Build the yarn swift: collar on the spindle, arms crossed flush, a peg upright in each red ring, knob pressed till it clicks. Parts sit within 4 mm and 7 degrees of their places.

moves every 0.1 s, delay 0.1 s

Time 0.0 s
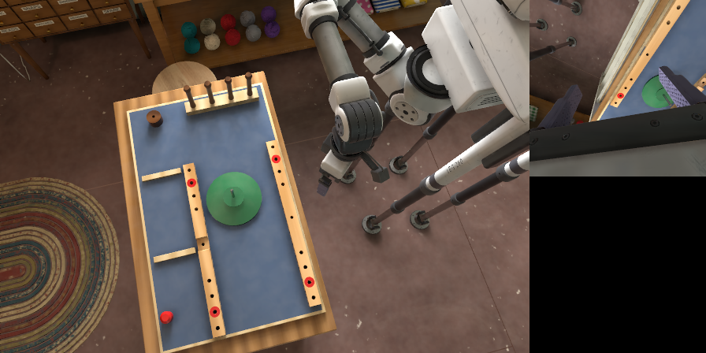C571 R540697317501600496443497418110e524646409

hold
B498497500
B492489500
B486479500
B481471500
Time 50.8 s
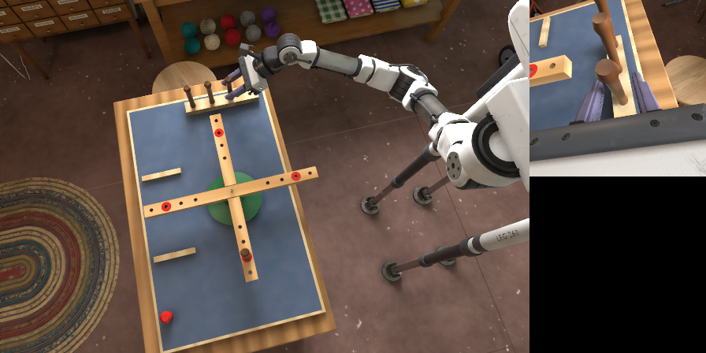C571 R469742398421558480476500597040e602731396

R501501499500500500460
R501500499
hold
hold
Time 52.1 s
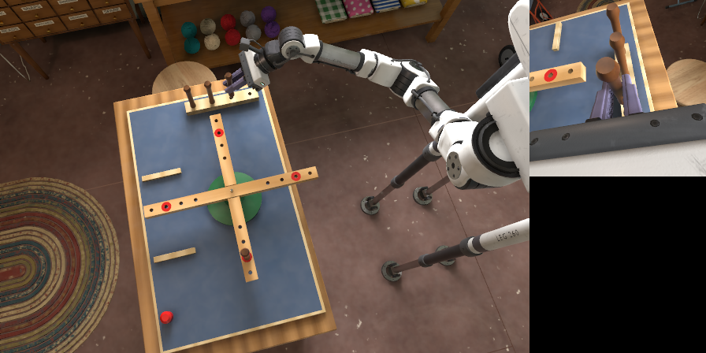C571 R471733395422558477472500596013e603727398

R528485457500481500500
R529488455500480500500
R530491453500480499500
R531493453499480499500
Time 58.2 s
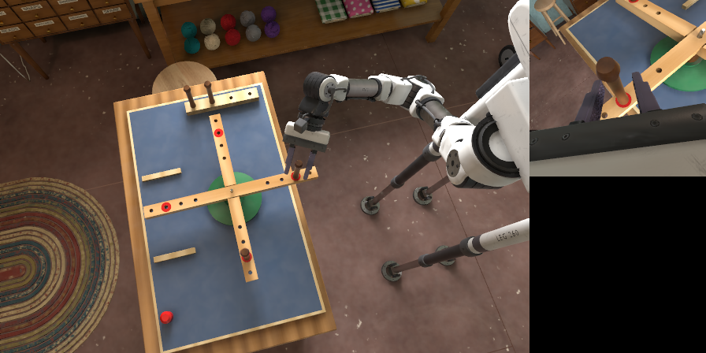C571 R520729326477558422404500527040e610738393

hold
R502500511
R503500524500502500500
R497501540500506500500
R488504549500510500500
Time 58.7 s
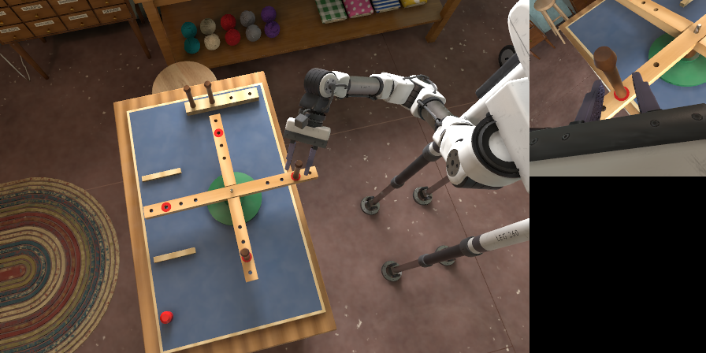C571 R520729331477558422404500528040e612738393

R476507552500514500500
R466509550500517500500
R460510547501518500500
R457509545501518500500
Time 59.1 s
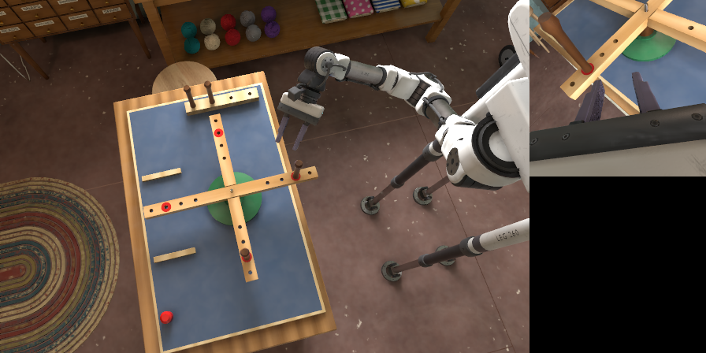C571 R510732353460557428412500548040e615736395

R456508545500518500500
R456507545500518500500
R456507545500518501500
R456506545501517501500
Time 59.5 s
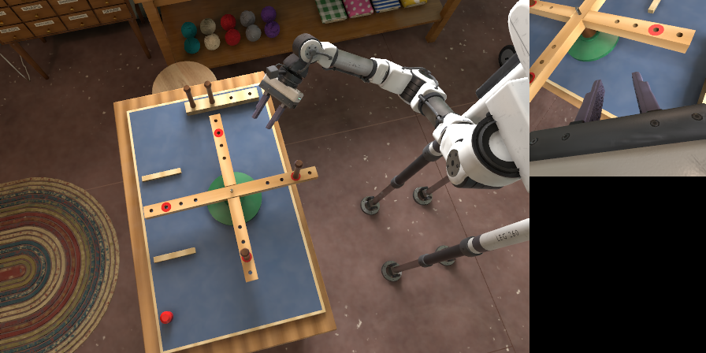C571 R492735372444558440427500568040e608733396

R455506544501517500500
R454506542500516500500
R453506537500515501500
R453507529501514501500
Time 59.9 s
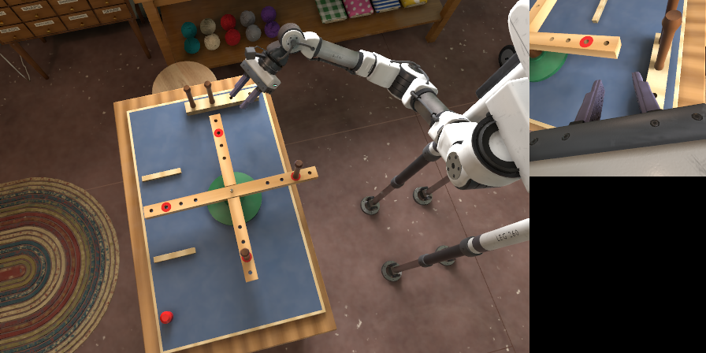C571 R476737388434558452442500581040e600729397

R457508514501512500500
R464508501500510500500
R474506494500506501500
R484504492501504501500
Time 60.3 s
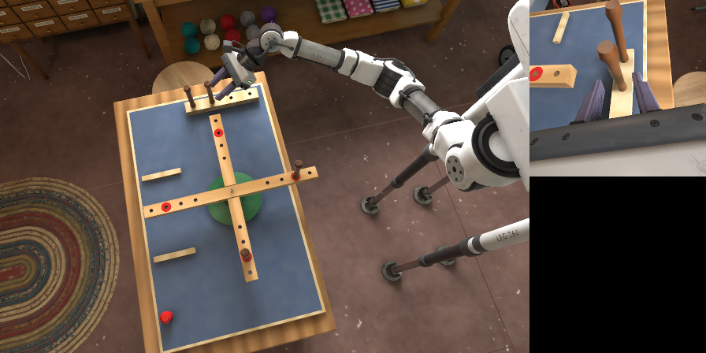C571 R459741395427558464456500590040e589725396

R493503494
R498501497
hold
hold
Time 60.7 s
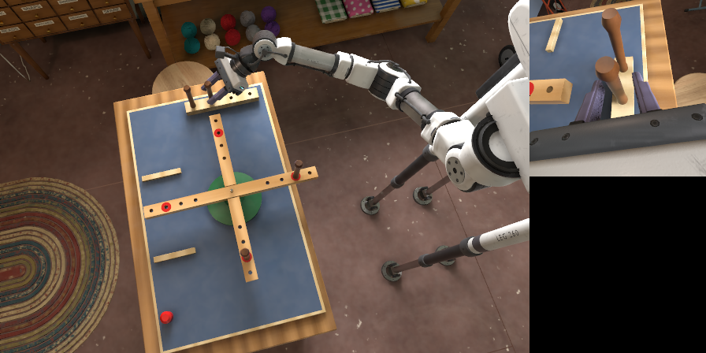C571 R455742393425558467459499591040e586725395

R500500499499500500485
R500500499499500500460
hold
hold
hold
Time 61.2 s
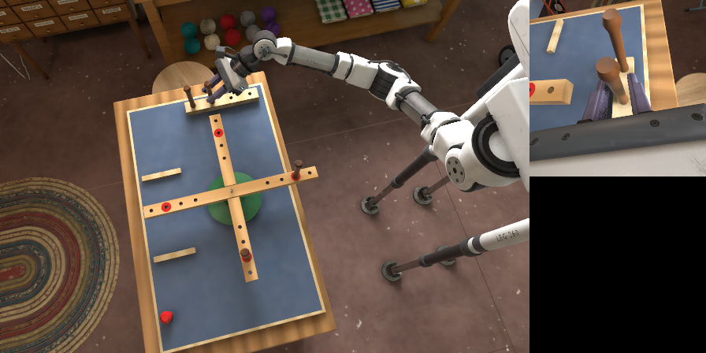C571 R455742393425557467459500591020e586725395

hold
hold
R500499500
R500491500
R500481499
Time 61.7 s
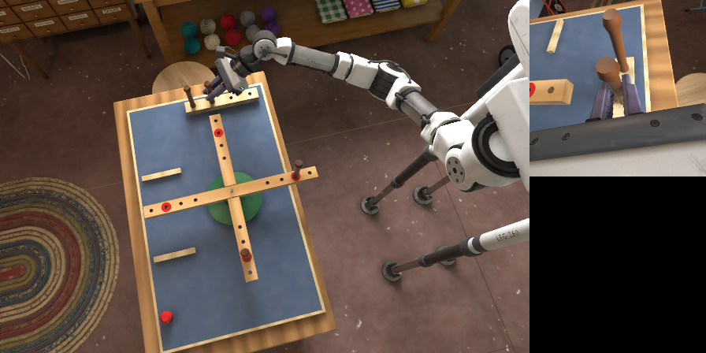C571 R455742393425557467459500591014e586725395

R501470496500501500500
R503464490500503500500
R504463481500507500500
R506466470500511500500
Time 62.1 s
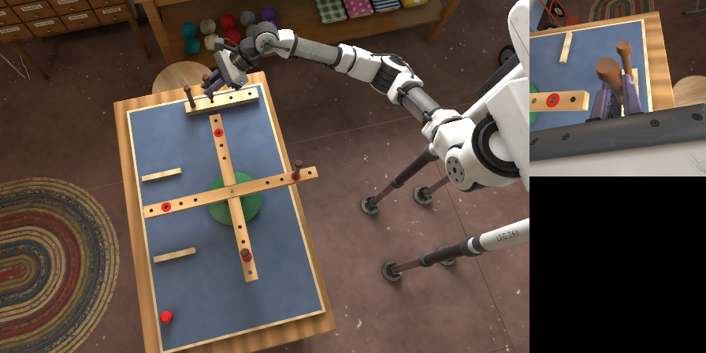C571 R456729390424557469462500593014e587720397

R508474462500514501500
R510483459500515501500
R510494460499514501500e502507498
R511502465499512500500e499511495
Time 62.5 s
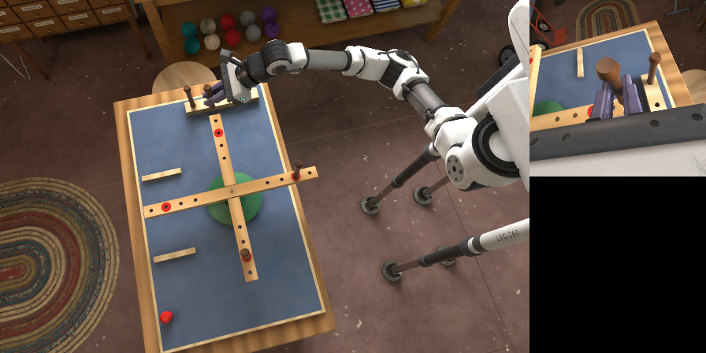C571 R459719375419557485481499598014e590717400

R509506474499509500500
R506505484500506500500
R502504493
hold
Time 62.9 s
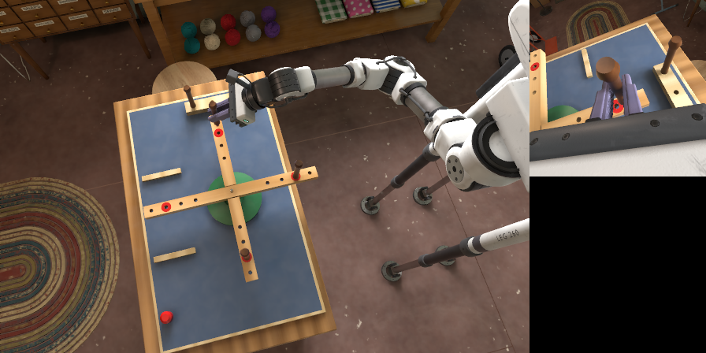C571 R462721365418557494493500600014e590722398

hold
R500500500
R500500499
R501501497
R501501495500500499500
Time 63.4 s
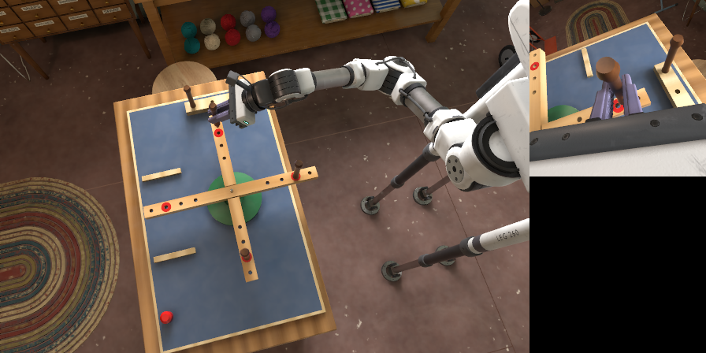C571 R462722365418557494493500600014e590722398

R500501494
R500501494
R501502494
R501502495500500499500
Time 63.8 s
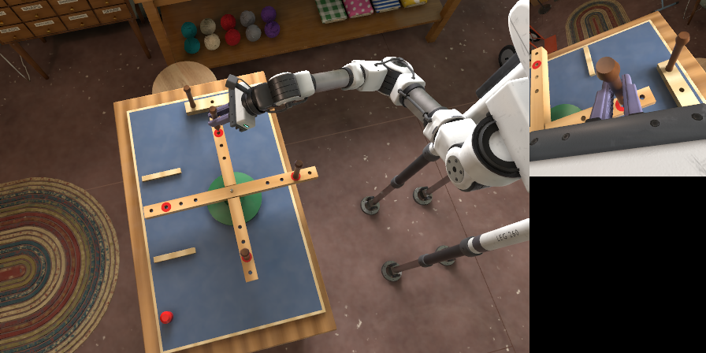C571 R463722363418557494493500600014e589722398

R500503497
R500504499
R500505500
R500505500
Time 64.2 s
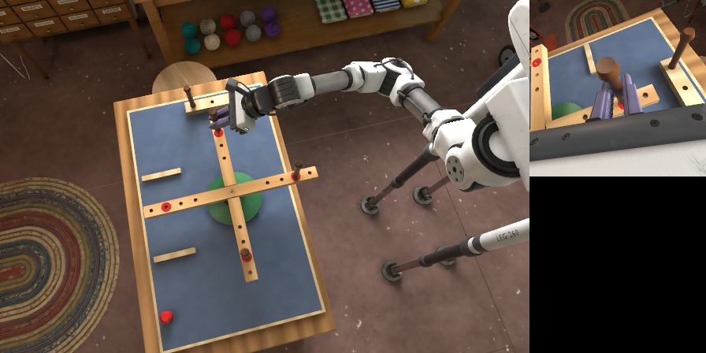C571 R463724362419558494493500600014e588722397

R500506500499500500500
R500506501498500500500
R500506502497500499500
R499506502497500499500
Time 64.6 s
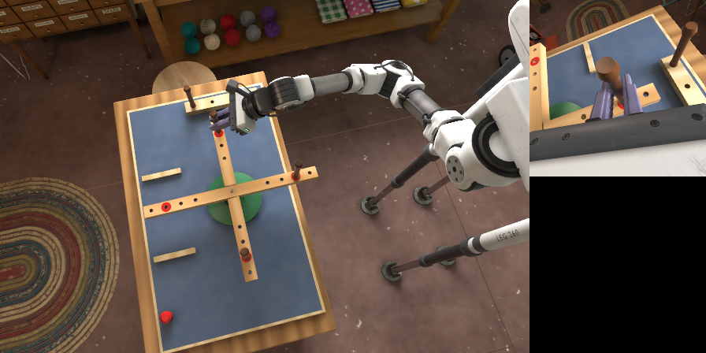C571 R463726362419558493493502600014e589724397

R499506502496500499500
R499506501496500499500
R500506501497500499500
R500506501
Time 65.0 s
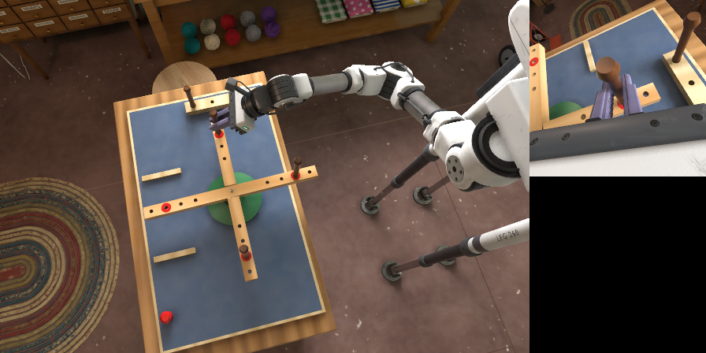C571 R462728363420559490493507599014e590726396

R500506500499500499500
R500506500
R500507499
R500507499499500500500
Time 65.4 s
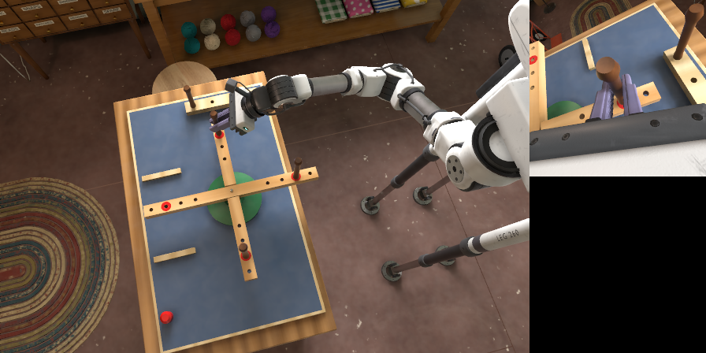C571 R462730363420559489493508599014e590727396

R500507500
R500507500
R500507500
R500506499
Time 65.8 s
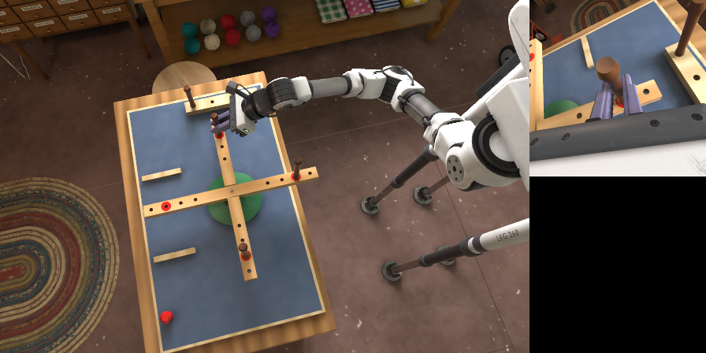C571 R463733363420559489493509599014e591729395

hold
hold
hold
hold
R500497499502500500500
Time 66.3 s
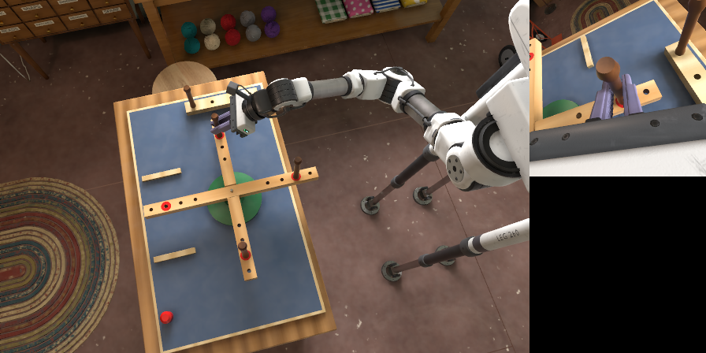C571 R463733363420559489493509599014e591729395

R500492498505500501500
R500489497506500501500
R501490498505500501500
R501493499504500501500
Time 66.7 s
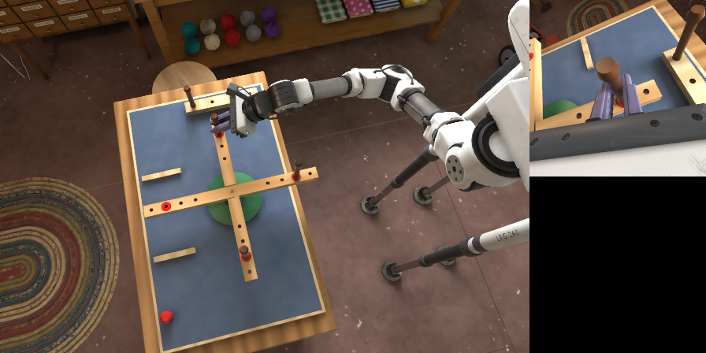C571 R463730362419558493493502600014e590727396

R500496499502500501526
hold
hold
hold
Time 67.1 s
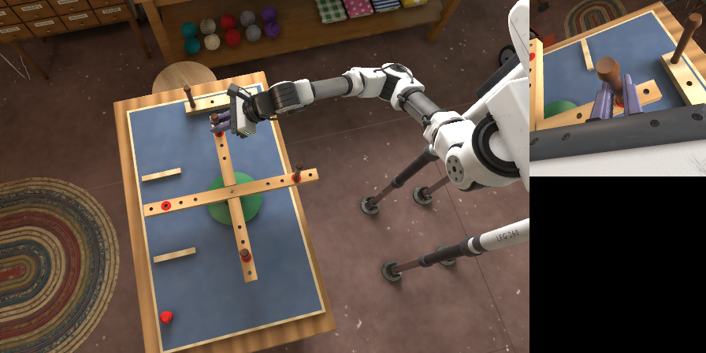C571 R463729362419558494493500600021e590726396

hold
hold
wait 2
R509504500500496500500
R517507502500492500500
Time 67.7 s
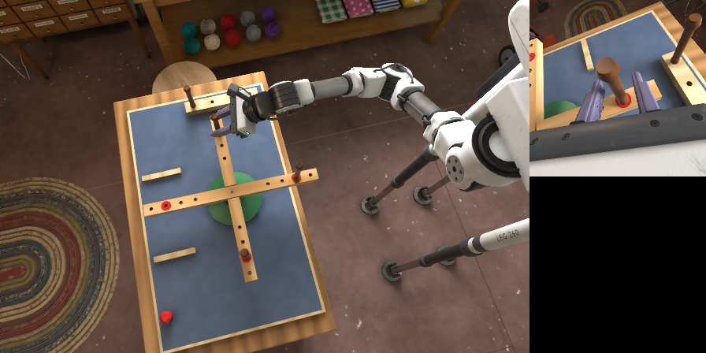C571 R463729361419558494493500600040e591727396

R522509510500489500500
R519508518500486500500
R509506531500484500500
R497504541500484500500
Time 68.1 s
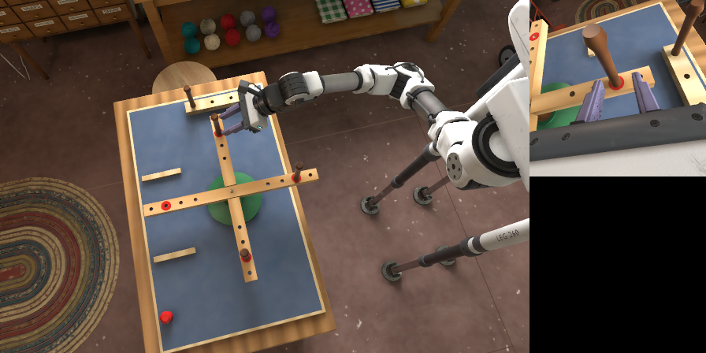C571 R470732365420558482478500598040e600728398

R485504545500485500500
R475505543500486500500
R466507538500486500500
R462509533500486500500
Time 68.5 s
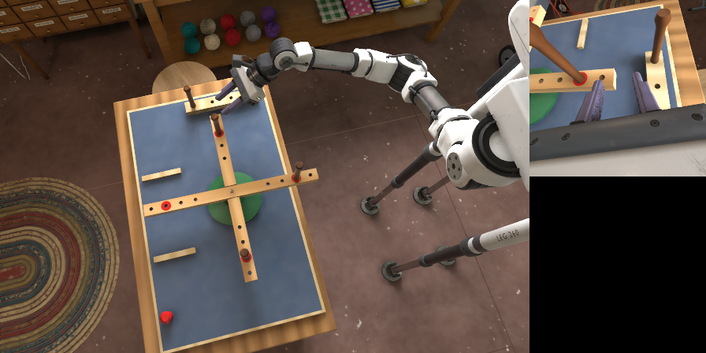C571 R465734383426558466458500591040e597722400

R460511522500486501500
R460512512501486501500
R466512500501488500500
R474511492501490500500
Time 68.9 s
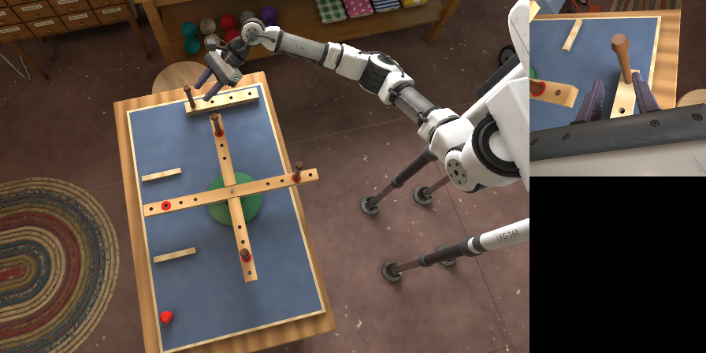C571 R447738393435557449439500579040e568713391

R483510489500492500500
R490507490500494500500
R495504494
hold
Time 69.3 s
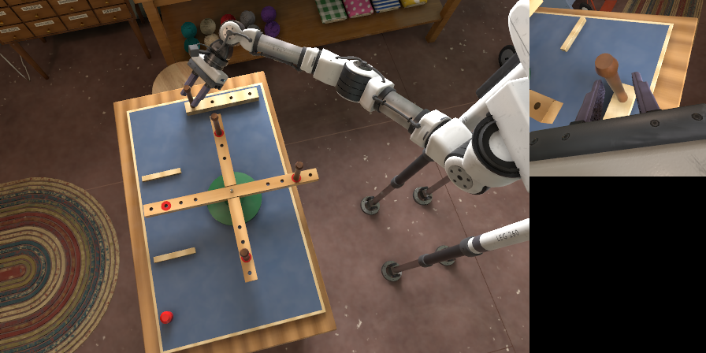C571 R441742389440556443431500572040e559709385

hold
hold
R500500500501500500460
hold
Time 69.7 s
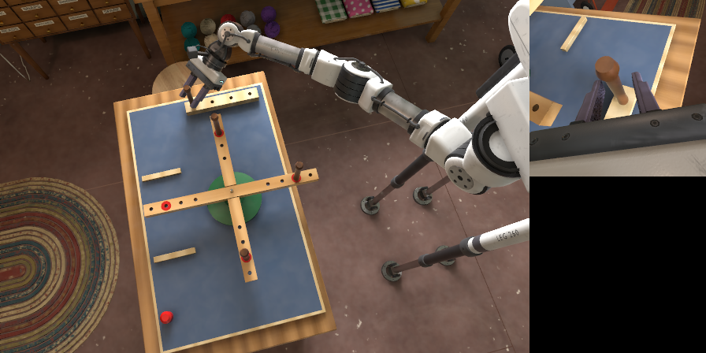C571 R441742389441557443431500572040e558709385

R500500500500500500500
hold
hold
hold
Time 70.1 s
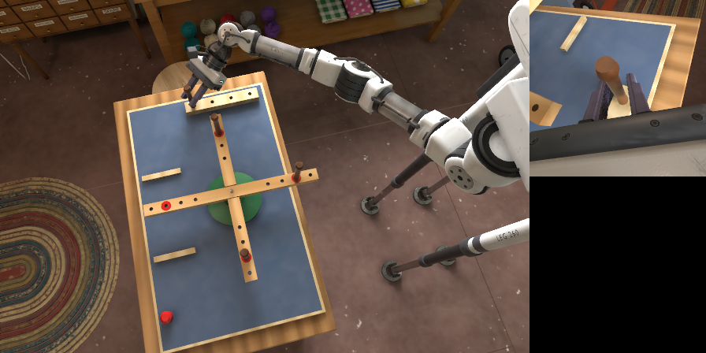C571 R441742389441557443431500572018e558709385

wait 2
R500499500
R500491500
R500481499
R499472494
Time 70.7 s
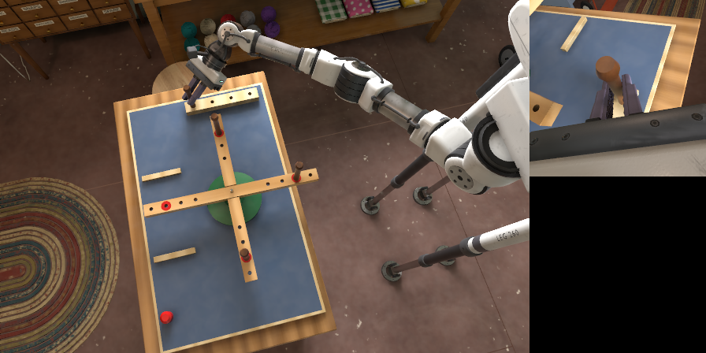C571 R441741388441557443430500572014e559709385

R497470486
R492471472
R489475460
R488480451
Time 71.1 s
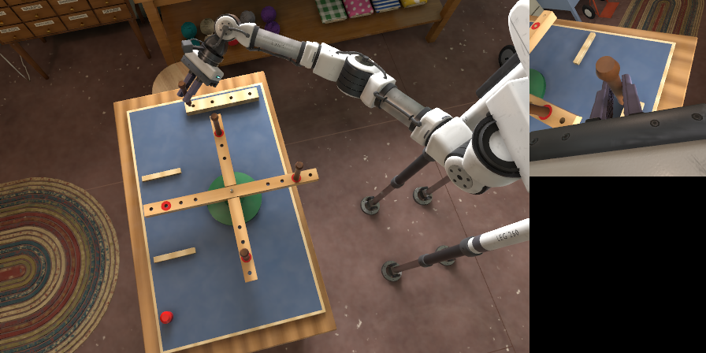C571 R439729383441557443431500572014e560705387

R489484449
R490488448
R491491448
R492494447
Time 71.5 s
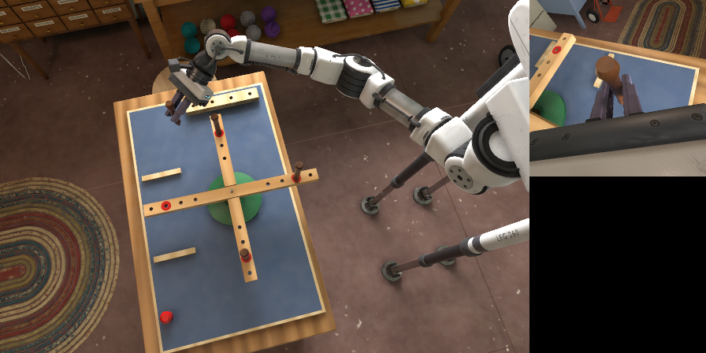C571 R435722362441557443431500572014e558705386

R493495446
R494498446
R495499446499500501500
R495501446
